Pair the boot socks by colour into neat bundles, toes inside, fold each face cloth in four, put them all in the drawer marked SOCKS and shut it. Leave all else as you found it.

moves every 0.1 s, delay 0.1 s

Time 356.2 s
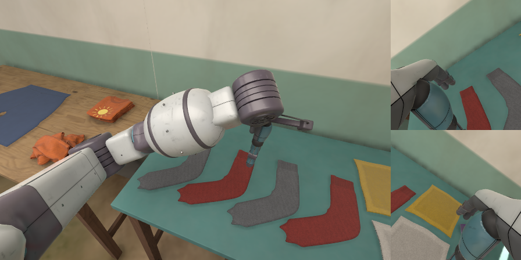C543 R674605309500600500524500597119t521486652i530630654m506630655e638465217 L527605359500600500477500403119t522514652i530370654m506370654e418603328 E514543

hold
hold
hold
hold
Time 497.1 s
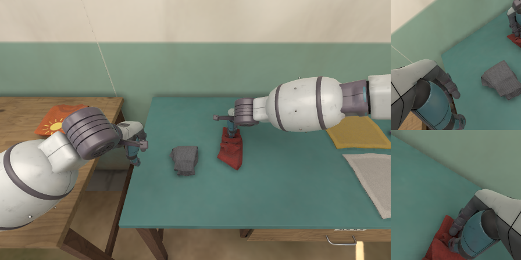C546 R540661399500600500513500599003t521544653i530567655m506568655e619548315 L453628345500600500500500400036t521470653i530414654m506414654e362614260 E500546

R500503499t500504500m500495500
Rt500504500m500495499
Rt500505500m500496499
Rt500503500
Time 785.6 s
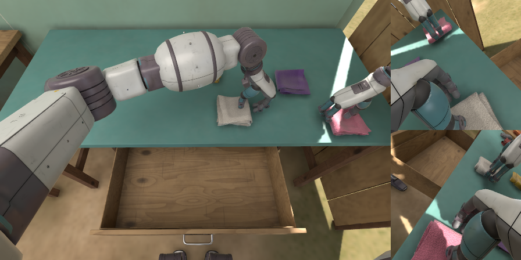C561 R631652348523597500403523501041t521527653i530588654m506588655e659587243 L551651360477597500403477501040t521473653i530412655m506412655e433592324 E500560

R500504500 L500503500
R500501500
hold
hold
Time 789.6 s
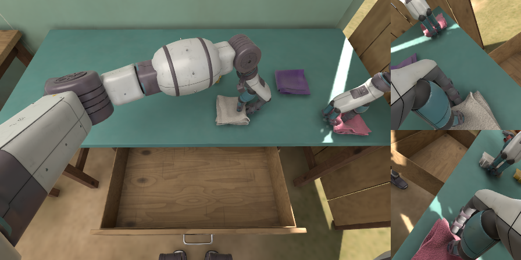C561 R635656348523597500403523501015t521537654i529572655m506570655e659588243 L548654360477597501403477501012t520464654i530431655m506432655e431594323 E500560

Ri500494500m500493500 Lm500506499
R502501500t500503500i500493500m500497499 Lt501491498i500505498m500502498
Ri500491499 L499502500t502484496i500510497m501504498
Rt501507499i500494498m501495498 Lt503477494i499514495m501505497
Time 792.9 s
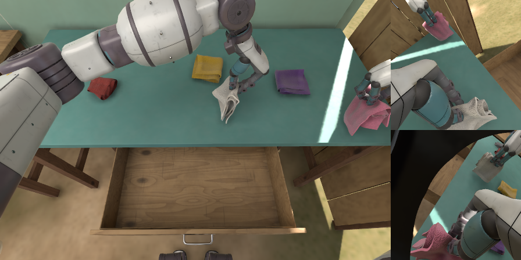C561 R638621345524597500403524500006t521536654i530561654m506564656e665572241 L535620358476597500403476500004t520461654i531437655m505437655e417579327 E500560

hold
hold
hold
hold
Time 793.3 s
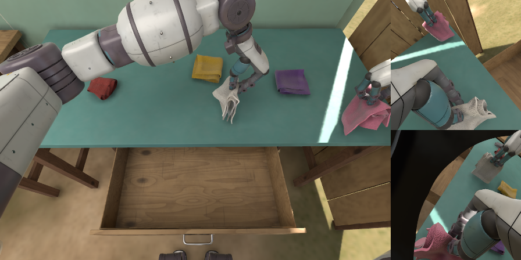C561 R638621345524597500403524500006t521536654i530561654m506564656e665572241 L535620358476597500403476500004t520461654i531437655m505437655e417579327 E500560

hold
hold
hold
hold
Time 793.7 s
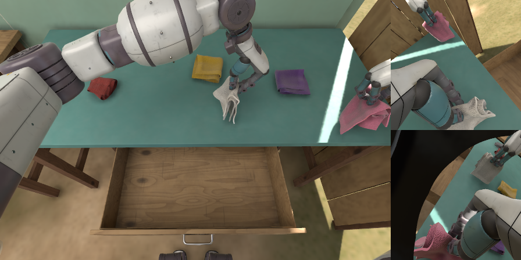C561 R638621345524597500403524500006t521536654i530561654m506564656e665572241 L535620358476597500403476500004t520461654i531437655m505437655e417579327 E500560

hold
hold
hold
hold
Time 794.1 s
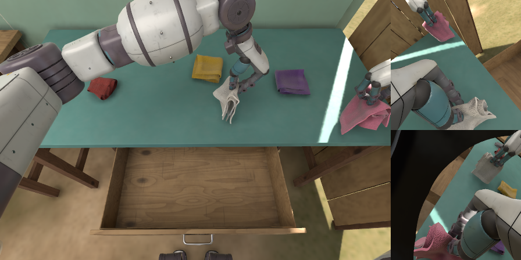C561 R638621345524597500403524500006t521536654i530561654m506564656e665572241 L535620358476597500403476500004t520461654i531437655m505437655e417579327 E500560

hold
hold
hold
hold
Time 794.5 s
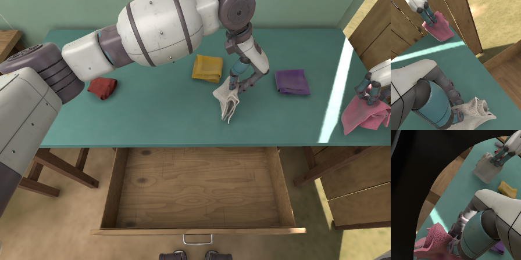C561 R638621345524597500403524500006t521536654i530561654m506564656e665572241 L535620358476597500403476500004t520461654i531437655m505437655e417579327 E500560

hold
hold
hold
hold
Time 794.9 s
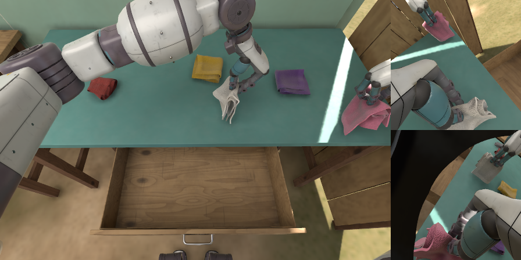C561 R638621345524597500403524500006t521536654i530561654m506564656e665572241 L535620358476597500403476500004t520461654i531437655m505437655e417579327 E500560

hold
hold
hold
hold
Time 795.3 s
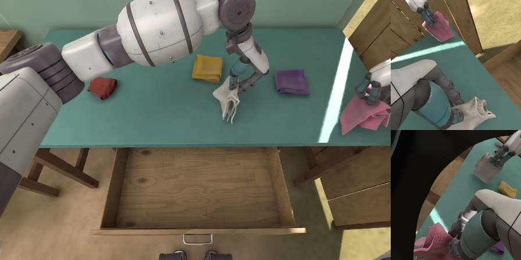C561 R638621345524597500403524500006t521536654i530561654m506564656e665572241 L535620358476597500403476500004t520461654i531437655m505437655e417579327 E500560

hold
hold
hold
hold
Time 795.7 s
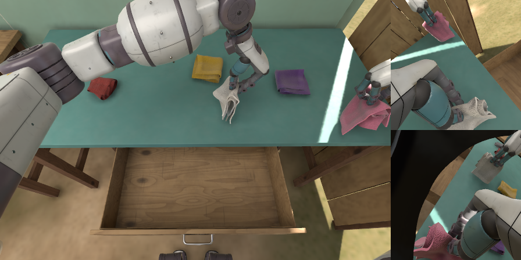C561 R638621345524597500403524500006t521536654i530561654m506564656e665572241 L535620358476597500403476500004t520461654i531437655m505437655e417579327 E500560

hold
hold
hold
hold
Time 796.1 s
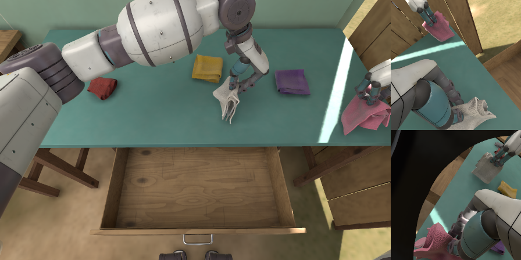C561 R638621345524597500403524500006t521536654i530561654m506564656e665572241 L535620358476597500403476500004t520461654i531437655m505437655e417579327 E500560

hold
hold
hold
hold
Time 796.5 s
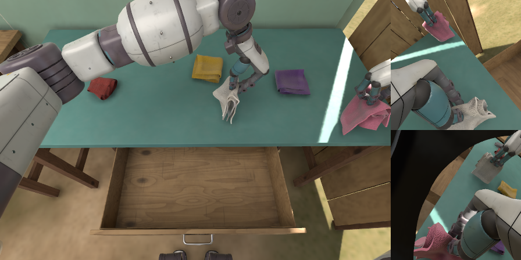C561 R638621345524597500403524500006t521536654i530561654m506564656e665572241 L535620358476597500403476500004t520461654i531437655m505437655e417579327 E500560

hold
hold
hold
hold
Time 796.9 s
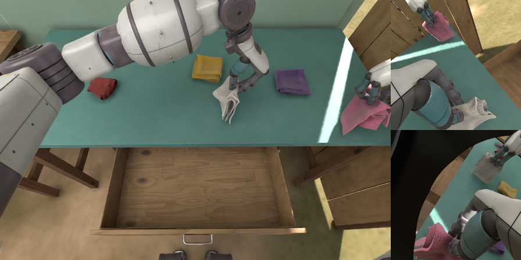C561 R638621345524597500403524500006t521536654i530561654m506564656e665572241 L535620358476597500403476500004t520461654i531437655m505437655e417579327 E500560

hold
hold
hold
hold
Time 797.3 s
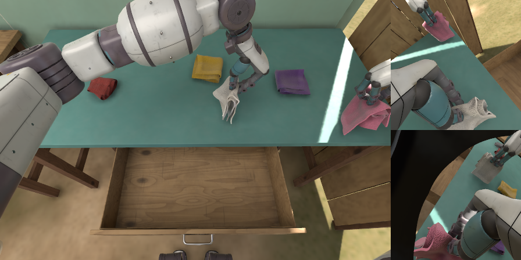C561 R638621345524597500403524500006t521536654i530561654m506564656e665572241 L535620358476597500403476500004t520461654i531437655m505437655e417579327 E500560

hold
hold
hold
hold
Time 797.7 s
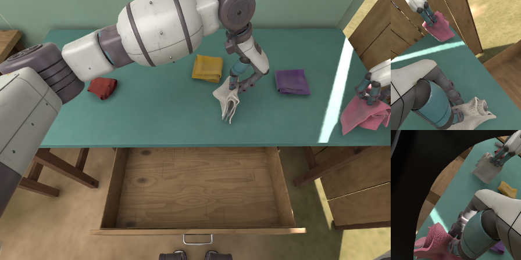C561 R638621345524597500403524500006t521536654i530561654m506564656e665572241 L535620358476597500403476500004t520461654i531437655m505437655e417579327 E500560

hold
hold
hold
R498499497 L495499496
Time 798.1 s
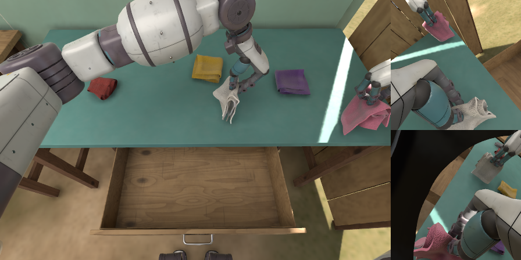C561 R638621345524597500403524500006t521536654i530561654m506564656e665572241 L535620358476597500403476500004t520461654i531437655m505437655e417579327 E500560

R496498493 L489498492
R492496487 L482497486
R489495483 L477497482
R488495482 L475497480
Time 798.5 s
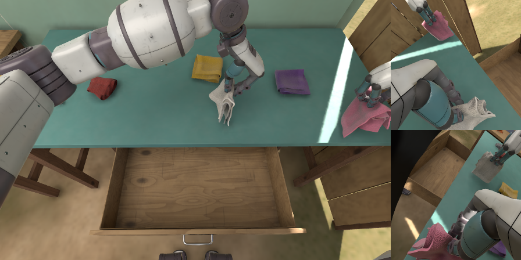C561 R635620340524597500403524500006t521536654i530561654m506564656e667568237 L528619352476597500403476500004t520461654i531437655m505437655e409580325 E500560

R488496482 L475497481
R488497483 L475498482e474496491
R487498484 L475498482e474496490
R487498484 L474498482
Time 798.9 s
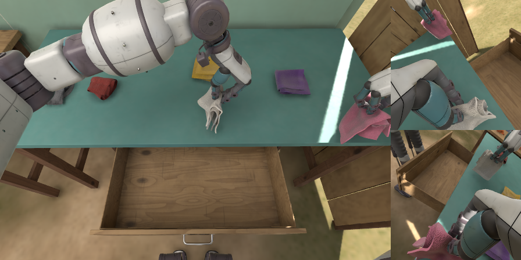C561 R630619333525597500403525500006t521536654i530561654m506564656e670559231 L517618344476597500403476500004t520461654i531437655m505437655e398579320 E500560

R486498484 L474498483
R486498485e505464493 L475500483
R486499487e505443497 L477500484
R485499487e503429503 L476499485
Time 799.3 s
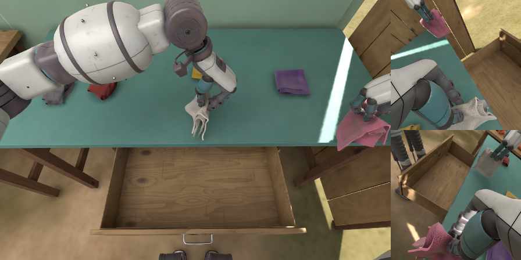C561 R624618327525597500403525500006t521536654i530561654m506564656e672543228 L507618337477597500403477500004t520461654i531437655m505437655e387579314 E500560

R484500487e499438503 L474500484
R484499487 L474499484
R485499487 L475499484
R484500487 L475500484
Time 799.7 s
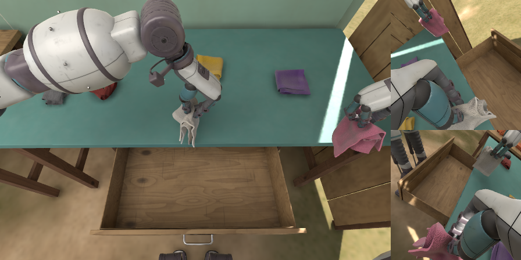C561 R618618322525597500403525500006t521536654i530561654m506564656e672525228 L497618331477597500403477500004t520461654i531437655m505437655e379578309 E500560

R484500488500500501500 L474500485500501501500
R483500488 L473500485
R481500489 L473500485
R479501489 L472502485
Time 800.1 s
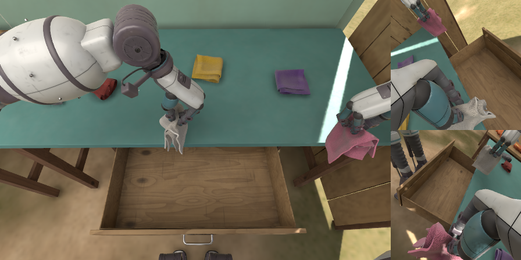C561 R610618316524597500403524500006t521536654i530561654m506564656e671518228 L485617324476597501403476501004t520461654i531437655m505437655e365576298 E500560

R477502489 L470503485
R475503489e501505503 L468504484e471488471
R473504489 L467505483
R472505489 L466506483
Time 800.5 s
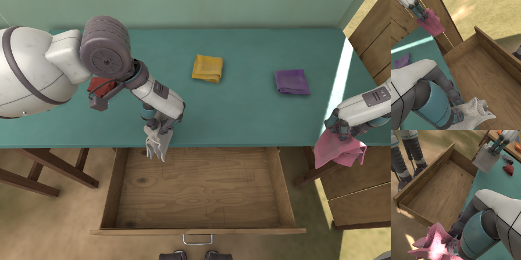C561 R599619311524597500403524500006t521536654i530561654m506564656e671521229 L471619317476597501403476501004t520461654i531437655m505437655e353572285 E500560

R471506490500500501500 L466507484
R478505491e503553495 L473506487
R485505494e501556492 L482505491
R489503497e499543496 L487503494
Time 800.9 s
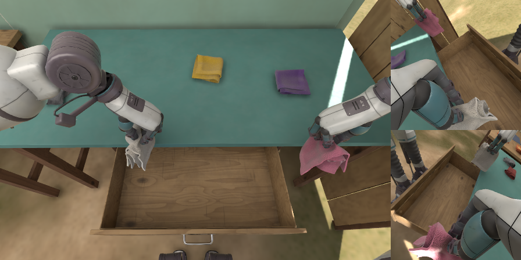C561 R590621308524597500403524501006t521536654i530561654m506564656e672540228 L460622311476597501403476501004t520461654i531437655m505437655e344568272 E500560

R489504497e497533501 L488504495
R488502497 L486504495
R483505494 L481507492
R478508492 L475509489
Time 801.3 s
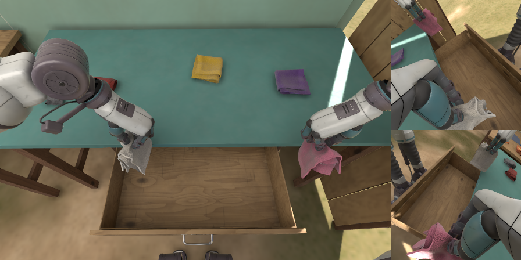C561 R584623306523597500403523500006t521536654i530561654m506564656e671553227 L453624308476597500403476501004t520461654i531437655m505437655e339565264 E500560

R476510493 L475511489
R477510494 L477512490
R481511496 L481513492
R485512497 L484514494
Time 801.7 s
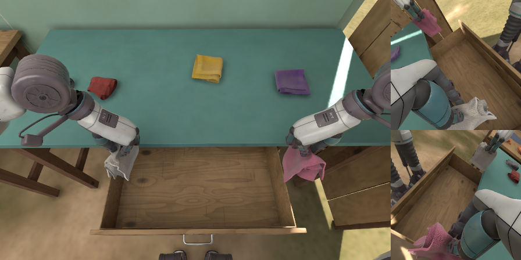C561 R575626304523597500403523500006t521536654i530561654m506564656e668566229 L444628305476597500403476501004t520461654i531437655m505437655e335561255 E500560

R488513498 L489514497
R491513499 L492515499
R493517499 L495518500
R494522500 L496522500
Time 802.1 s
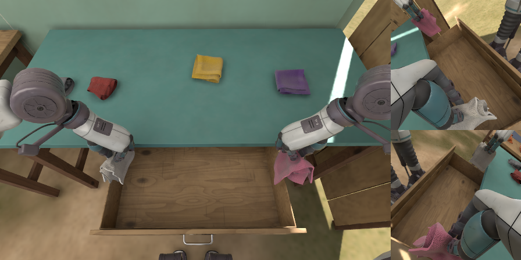C561 R570633303523597500403523500006t521536654i530561654m506564656e665577231 L439636303476597500403476501004t520461654i531437655m505437655e333559249 E500560

R495526500 L497527500
R496529500 L497530500
R497533501 L497532500e502508501
R497535500 L498534500e503508503
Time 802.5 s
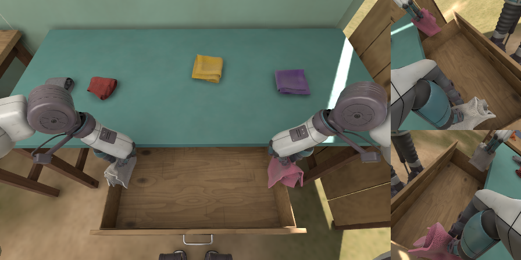C561 R568646303523597499403523500006t521536654i530561654m506564656e662585230 L438648303476597500403476501004t520461654i531437655m505437655e334563249 E500560

R497533500 L499532500
R498528500 L500529499
R499522500 L500521500
R500515500 L499515500
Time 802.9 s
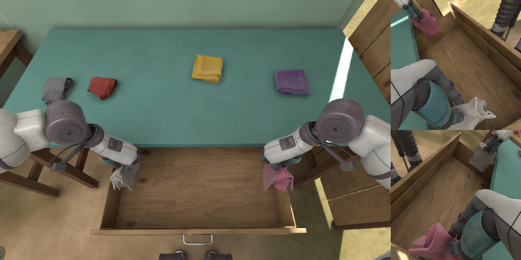C561 R567657303524597499403524500006t521536654i530561654m506564656e659590229 L438660303476597500403476501004t520461654i531437655m505437655e335567250 E500560

R500508500 L500507500
L500503499
hold
L500500500
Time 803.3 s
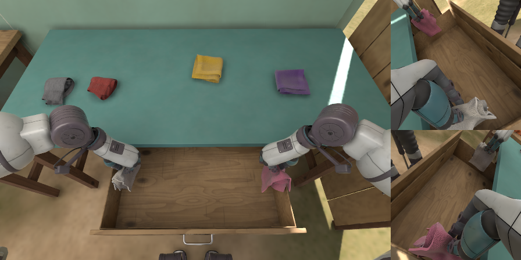C561 R567660303523597500403523500006t521536654i530561654m506564656e659592228 L438663303476597500403476501004t520461654i531437655m505437655e335568250 E500560

hold
hold
hold
hold
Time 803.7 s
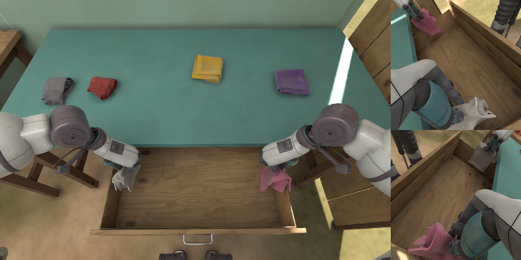C561 R567660303523597500403523500006t521536654i530561654m506564656e659592228 L438663303476597500403476501004t520461654i531437655m505437655e335568250 E500560

hold
hold
hold
hold
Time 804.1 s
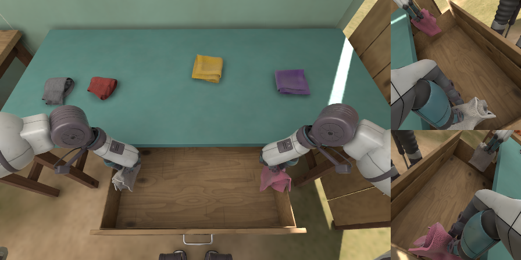C561 R567660303523597500403523500006t521536654i530561654m506564656e659592228 L438663303476597500403476501004t520461654i531437655m505437655e335568250 E500560

hold
hold
hold
hold
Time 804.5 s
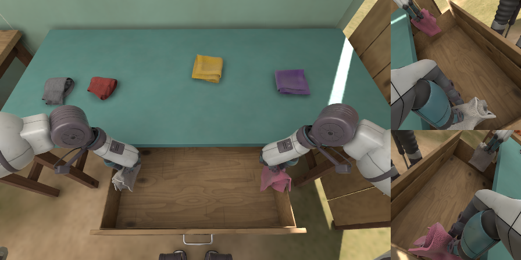C561 R567660303523597500403523500006t521536654i530561654m506564656e659592228 L438663303476597500403476501004t520461654i531437655m505437655e335568250 E500560

hold
hold
hold
hold
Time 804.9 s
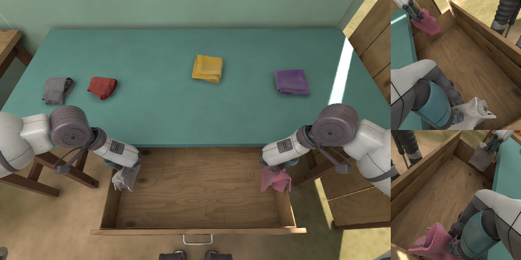C561 R567660303523597500403523500006t521536654i530561654m506564656e659592228 L438663303476597500403476501004t520461654i531437655m505437655e335568250 E500560

hold
R502504500 L498502500
R504509500 L495504500500499500500
R506514500 L493507500
R506518501 L493510500
R505520501 L494511501
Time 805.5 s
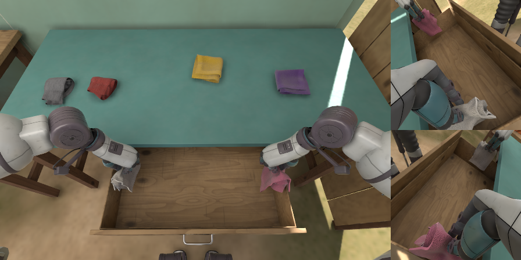C561 R569665303523597500403523500006t521536654i530561654m506564656e658592227 L436665303476597500403476500004t520461654i531437655m505437655e335568249 E500560

R503520501 L495512501
R503518501501501499500 L497512500
R502517500 L499513499
R500516500 L500513500
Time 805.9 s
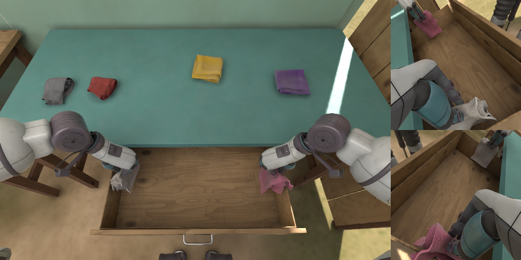C561 R571673303524597500403524501006t521536654i530561654m506564656e657595225 L434670303476597500403476500004t520461654i531437655m505437655e335570249 E500560

R498517500 L502513500
R493516500 L507513500500500499500
R488514500 L511514500
R485514500 L513514500
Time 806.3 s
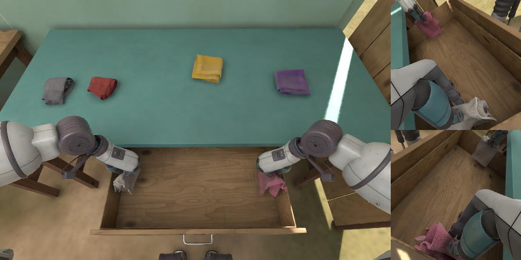C561 R569679303524597500403524501006t521536654i530561654m506564656e655599225 L435675303476597500403476500004t520461654i531437655m505437655e336573250 E500560

R485513500 L515514500
R485513501 L515514500
R486513500 L514514500
R486513500 L513514500
